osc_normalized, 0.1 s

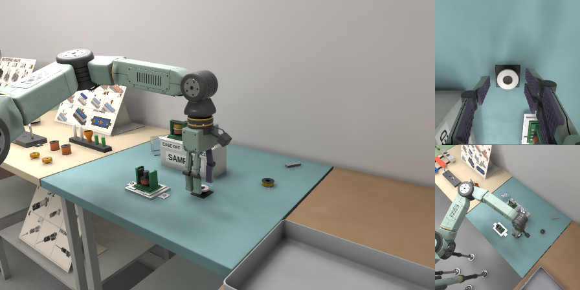R 638 -225 36, 0 0 -100, -100 0 0, 56. Base. Camera 33 -707 397, 77 55 -32, 58 -81 0

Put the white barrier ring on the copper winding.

[0.000, -0.001, -0.008, 0.000, 0.000, 0.000, 0.07, 0.000, 0.000, 0.000]
